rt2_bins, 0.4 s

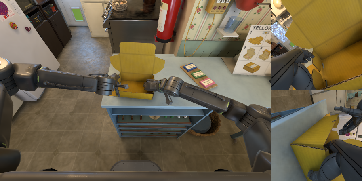R 553 -91 835, 63 -15 -76, 13 99 -8, 26, tips 12 20 104, 18 59 105, 4 57 105, -11 54 102, -23 55 92. L 537 99 867, 15 -12 -98, -98 -11 -14, 81, tips 13 21 97, 18 -99 98, 3 -100 99, -10 -100 96, -23 -95 80. Base. Head 0 52. Camera 148 1 1344, 60 0 -80, 0 -100 0

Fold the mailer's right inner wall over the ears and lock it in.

0 128 128 121 128 128 127 181 128 128 128 129 128 128 128 128 128 128 128 128 128 128 128 128 128 128 128 128 128 0 128 128 128 128 128 128 128 128 128 128 128 128 128 128 128 128 128 128 128 128
